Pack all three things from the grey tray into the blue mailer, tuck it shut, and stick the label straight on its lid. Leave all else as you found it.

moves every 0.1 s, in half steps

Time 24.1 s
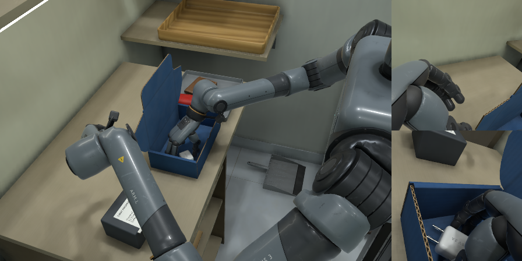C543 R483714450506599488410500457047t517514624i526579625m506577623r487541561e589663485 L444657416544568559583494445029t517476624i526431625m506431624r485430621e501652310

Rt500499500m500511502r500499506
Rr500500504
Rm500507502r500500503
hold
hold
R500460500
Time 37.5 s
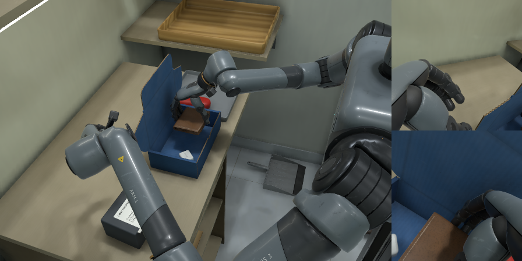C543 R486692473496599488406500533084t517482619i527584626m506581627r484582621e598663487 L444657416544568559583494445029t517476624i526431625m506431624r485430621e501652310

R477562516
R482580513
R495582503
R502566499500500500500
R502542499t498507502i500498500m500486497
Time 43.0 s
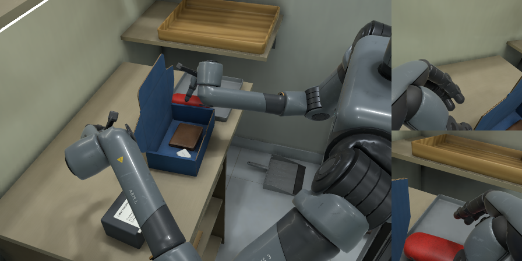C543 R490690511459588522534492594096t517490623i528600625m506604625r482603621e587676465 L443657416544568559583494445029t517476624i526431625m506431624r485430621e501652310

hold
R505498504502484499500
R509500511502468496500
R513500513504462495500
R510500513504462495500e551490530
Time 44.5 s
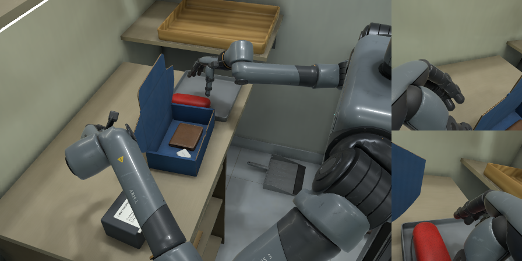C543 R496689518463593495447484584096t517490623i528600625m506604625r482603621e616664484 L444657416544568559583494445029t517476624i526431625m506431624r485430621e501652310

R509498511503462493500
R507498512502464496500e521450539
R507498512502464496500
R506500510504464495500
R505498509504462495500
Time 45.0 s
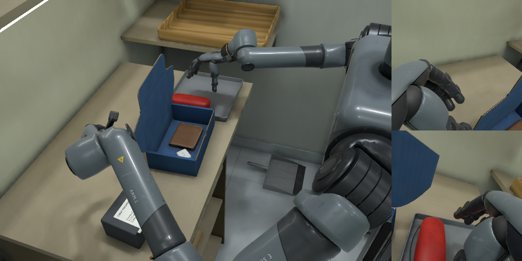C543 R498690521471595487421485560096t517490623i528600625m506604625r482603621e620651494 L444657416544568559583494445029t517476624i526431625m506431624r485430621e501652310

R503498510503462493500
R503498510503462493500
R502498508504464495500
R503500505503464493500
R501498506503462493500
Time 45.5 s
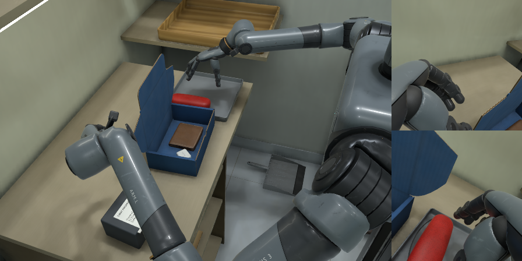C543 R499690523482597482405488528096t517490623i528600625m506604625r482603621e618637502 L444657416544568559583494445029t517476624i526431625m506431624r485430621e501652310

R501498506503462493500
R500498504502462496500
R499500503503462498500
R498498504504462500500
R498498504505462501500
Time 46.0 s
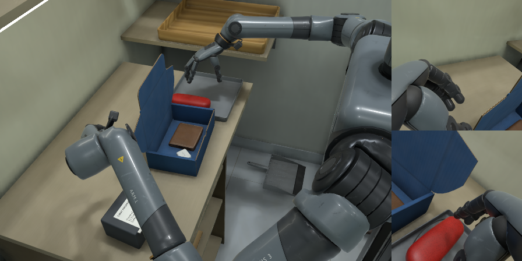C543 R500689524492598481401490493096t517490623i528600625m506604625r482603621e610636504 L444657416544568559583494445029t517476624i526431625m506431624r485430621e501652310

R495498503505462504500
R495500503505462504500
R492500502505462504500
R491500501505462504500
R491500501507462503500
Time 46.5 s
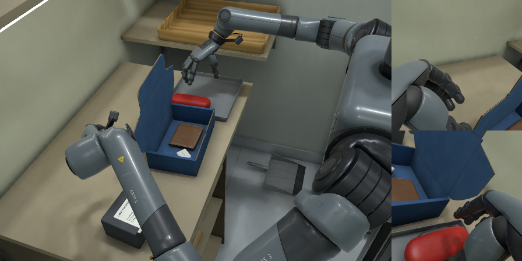C543 R498689525494598483410488458096t517490623i528600625m506604625r482603621e599639503 L444657416544568559583494445029t517476624i526431625m506431624r485430621e501652310

R490500499507464503500
R487498498505464504500
R486498497504462502500
R486500497505462501500
R486500499507462503500
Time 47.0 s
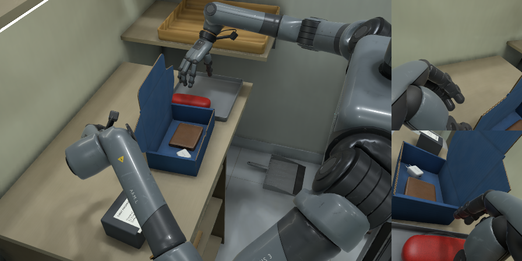C543 R495689524496599487430488429096t517490623i528600625m506604625r482603621e584638502 L444657416544568559583494445029t517476624i526431625m506431624r485430621e501652310

R486498499507462503500
R486498497505464504500
R486500497505464504500
R487500498507462503500
R487498498507464503500
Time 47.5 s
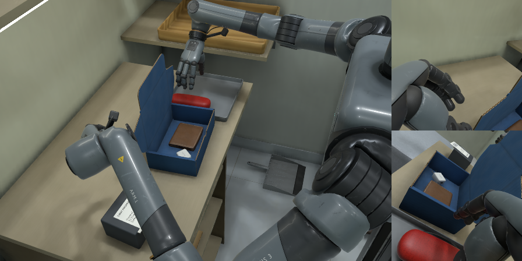C543 R491689524496599490460490409096t517490623i528600625m506604625r482603621e566632497 L444657416544568559583494445029t517476624i526431625m506431624r485430621e501652310

R492498498503478501500
hold
R502500499502500499500
hold
R501500502
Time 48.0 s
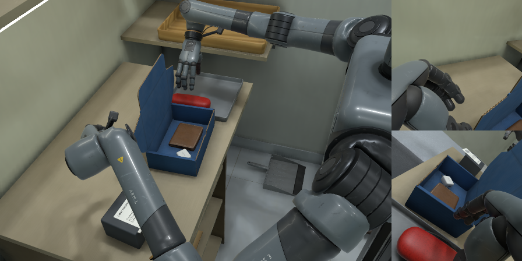C543 R490689524497600492469491405096t517490623i528600625m506604625r482603621e559629494 L444657416544568559583494445029t517476624i526431625m506431624r485430621e501652310

hold
hold
hold
hold
R503516493506500510500
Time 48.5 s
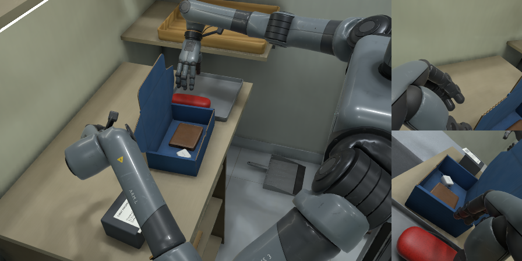C543 R490689524497600492468491406096t517490623i528600625m506604625r482603621e559629494 L444657416544568559583494445029t517476624i526431625m506431624r485430621e501652310

R505530485514500520500
R510538478517500525500
R508540474516500527500e595542518
R498546478512500521500
R484550489506498510500
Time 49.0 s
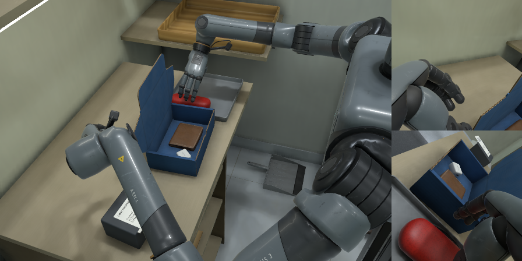C543 R491699519478597505469498405096t517490623i528600625m506604625r482603621e581641499 L444657416544568559583494445029t517476624i526431625m506431624r485430621e501652310

R476546495
R484536500
R492522507
R500508516
R505500520
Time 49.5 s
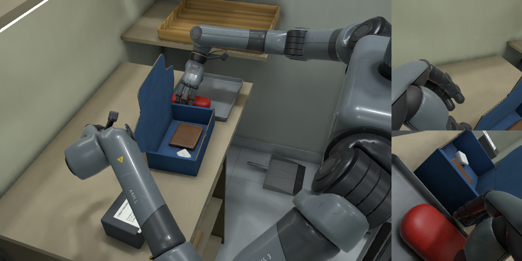C543 R487707520476597505470498404096t517490623i528600625m506604625r482603621e574643496 L444657416544568559583494445029t517476624i526431625m506431624r485430621e501652310

R506500522
R507508519
R507514512i500503499
R509520507
R509520504
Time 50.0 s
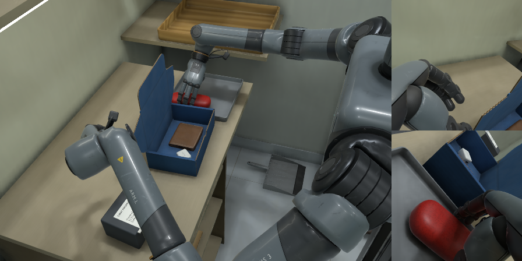C543 R489710524476597505470498405096t517490623i529601625m506604625r482603621e572642495 L444657416544568559583494445029t517476624i526431625m506431624r485430621e501652310

R505514501
R503508501
hold
hold
hold
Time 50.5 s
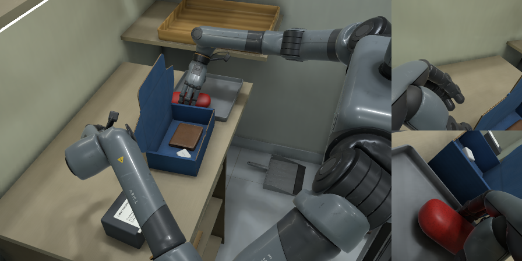C543 R489712524476597505470498405096t517490623i529602625m506604625r482604621e572642495 L444657416544568559583494445029t517476624i526431625m506431624r485430621e501652310

R502502508
R505500513i500502499
R505498516
R505496516
R502490511
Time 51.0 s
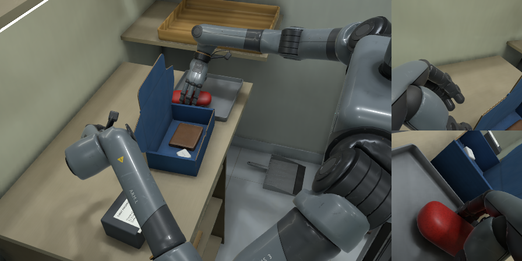C543 R490711527476597505470498405096t517490623i529602625m506604625r482603621e570641495 L444657416544568559583494445029t517476624i526431625m506431624r485430621e501652310

R501482506
R500476500500496500500
R498474492500492500500
R495476487500492500500i500503499
R495482484500492500500
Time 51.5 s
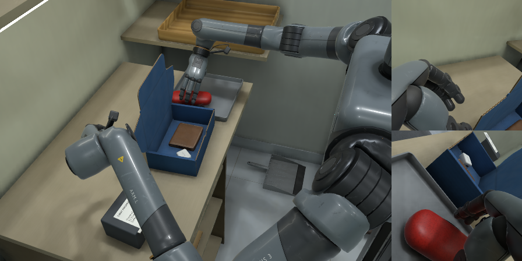C543 R490706527476597505474498403096t517490623i528600625m506604625r482603621e571640496 L444657416544568559583494445029t517476624i526431625m506431624r485430621e501652310

R498492489
R500498496
hold
hold
R498510497500488500500
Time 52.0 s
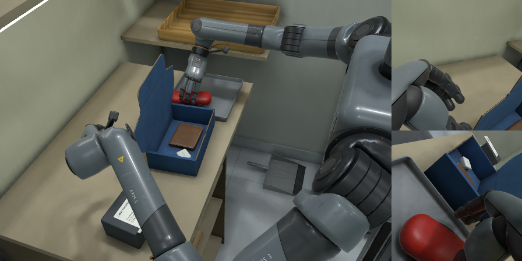C543 R490705525476597504477498403096t517490623i529601625m506604625r482603621e572640496 L444657416544568559583494445029t517476624i526431625m506431624r485430621e501652310

R498518492500478500500
R499524494500484500500
R499524498500494500500
R502522499
R502518499
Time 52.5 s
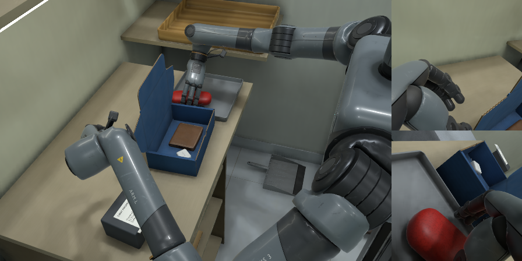C543 R489711524475597501487498401096t517490623i529601625m506604625r482603621e562638492 L444657416544568559583494445029t517476624i526431625m506431624r485430621e501652310

R503512501502500499500
hold
hold
R500500500t500506501i500499500m500498500r500498500
Rt500509501i500496500m500496500r500495500
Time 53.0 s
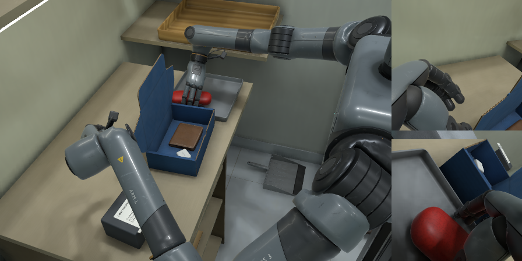C543 R490712524476597502487499401092t517493623i528599626m506603625r482602621e561638491 L444657416544568559583494445029t517476624i526431625m506431624r485430621e501652310

Ri500497500m500495500
Rt500505500i500501499m500495500r500495500
Rt500504500i500503498m500495500r500495500
Rt500504500i500504498m500495500r500495500
Rt500505500i501509498m500495500r500495500
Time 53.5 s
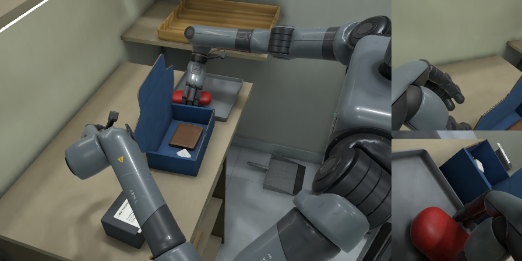C543 R490712524476597502487499401076t517502624i528594627m506595625r483594621e561638491 L444657416544568559583494445029t517476624i526431625m506431624r485430621e501652310

Rt500505500m500495500r500495500
Rt500505500m500495500r500495500
Rt500505500m500495500r500495500
Rt500501500i500501500m500500499r500501500
Rt500506500i500498501m500499500
Rt500513500i500494502m500497500
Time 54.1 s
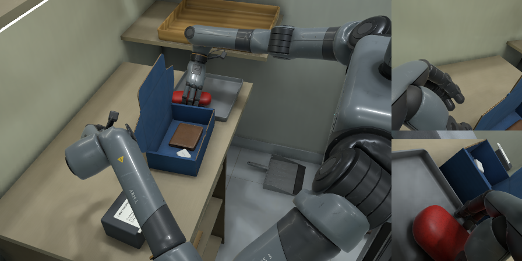C543 R490712524476597502487499401075t517505624i529601625m506591624r484590621e561638491 L444657416544568559583494445029t517476624i526431625m506431624r485430621e501652310

Rt500516500i500492502m500495500
Rt500513500m500494500
Rt500512499i500495500m500493500r500498500
Rt501512499i500493500m500493500
hold
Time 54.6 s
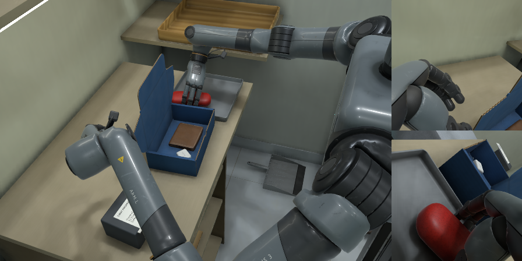C543 R490712524476597502487498401064t517513624i528595626m506591624r484590621e561638491 L444657416544568559583494445029t517476624i526431625m506431624r485430621e501652310

Rt501512499m500492500r500498500
R500498500t501513499r500498500
R501478497
R503456493500502500500
R511452484500514500500e587514537
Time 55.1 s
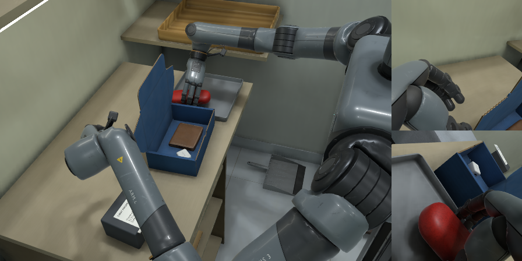C543 R490707524476597502487499401063t517513624i528595626m506590625r484588621e567640494 L443658416544568559583494445029t517476624i526431625m506431624r485430621e501652310

R516458472500526500500e603516536
R521464462500534500500
R522462454498538501500
R521460453498540501500
R522460452500538500500
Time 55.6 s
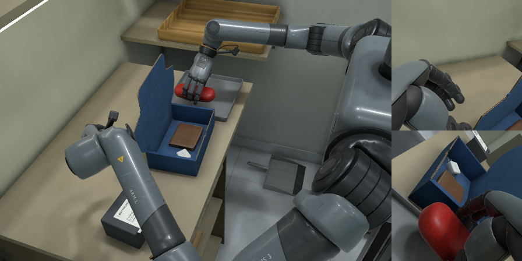C543 R495697514478597510457499410063t517513624i528594626m506590625r484588621e595642502 L444657416544568559583494445029t517476624i526431625m506431624r485430621e501652310

R522462452498538501500
R521462453498540501500
R517466455500540500500
R513468455500538500500t501513498i500493500
R510474454498538501500
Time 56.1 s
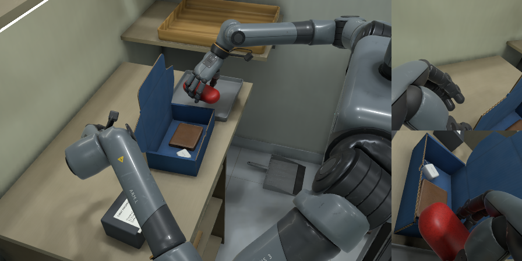C543 R500687502483597517427499431063t517513624i528594626m506590625r484588621e612637503 L444657416544568559583494445029t517476624i526431625m506431624r485430621e501652310

R507476456498538501500
R500480458500538500500
R496484458500538500500
R489490458500540500500
R482494455500540500500
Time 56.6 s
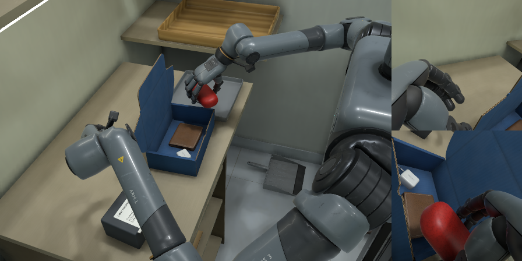C543 R500682491490597522408499461063t517513624i528594625m506590625r484588621e615640502 L444657416544568559583494445029t517476624i526431625m506431624r485430621e501652310

R475500454500538500500
R467506457500538500500
R459512459500540500500
R456516461502540499500
R454520462503538501500
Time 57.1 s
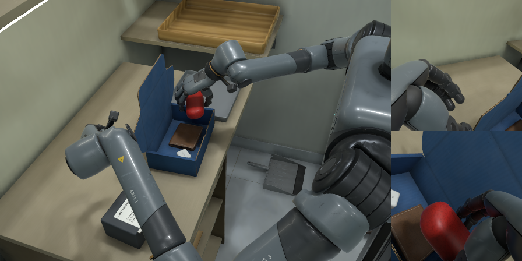C543 R492685479499597524400499498063t517513624i528594625m506590625r484588621e601653495 L444657416544568559583494445029t517476624i526431625m506431624r485430621e501652310

R451520461501538502500
R451522461500538500500
R451520461502538499500
R466514471503526501500
R487506487501510502500
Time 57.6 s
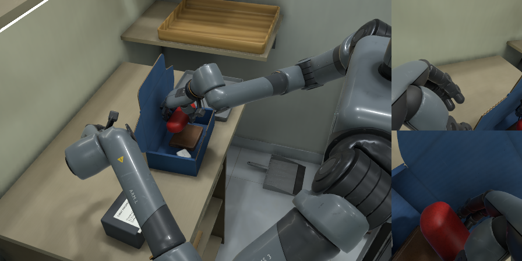C543 R480690470506597523404499529063t517513624i528594625m506590625r484588621e582662484 L444657416544568559583494445029t517476624i526431625m506431624r485430621e501652310

hold
hold
R501498502500500500500
hold
R500508500502500499500
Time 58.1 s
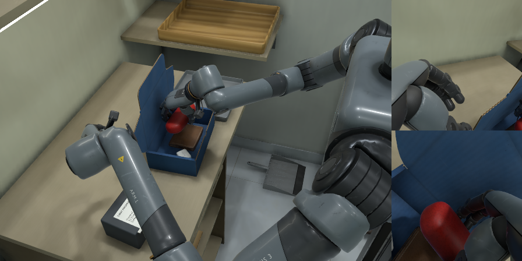C543 R480690470506597523405499531063t517513624i528594625m506590625r484588621e582662484 L444657416544568559583494445029t517476624i526431625m506431624r485430621e501652310

R503538501504498500500
R506564499506496499500
R506568499506496499500
R503556498506496499500
R502540499
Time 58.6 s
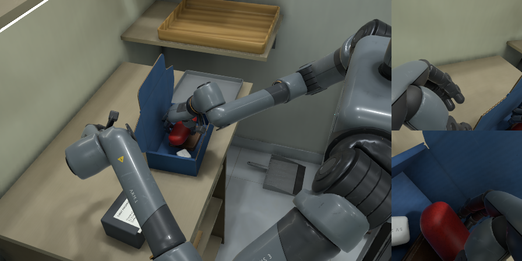C543 R481704470507596528404498528063t517513624i528594625m506590625r484588621e585665482 L444657416544568559583494445029t517476624i526431625m506431624r485430621e501652310

R502524499t501508499i500495501m500495499
R500510500t500502500i500499500m500499500
Rt500499500i500501500m500501500r500501500
Rt500499500i500501500m500502500r500502500
Rt500498500i500502500m500503500r500503500
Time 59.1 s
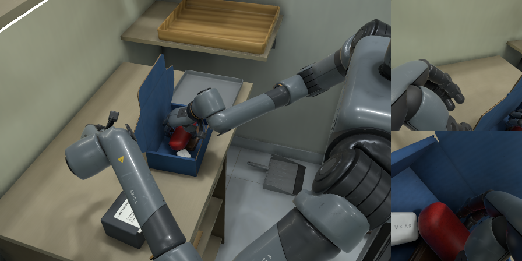C543 R481707470507596529404498528067t517511623i528596625m506591625r484589621e585666482 L444657416544568559583494445029t517476624i526431625m506431624r485430621e501652310

Rt500498500i500502500m500504500r500503500
Rt500490500i500505500m500508500r499507500
Rt500486500i501505500m500507500
Rt500489500
Ri500499500m500500499r500502500
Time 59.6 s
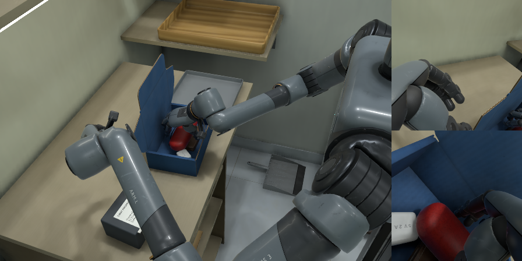C543 R481707470507596529404498528087t517497624i529602625m506600625r483596621e585666482 L444657416544568559583494445029t517476624i526431625m506431624r485430621e501652310

Ri500498500m500498500
Ri500497500
Ri500500499
Ri500504498m500499500
Ri501506497
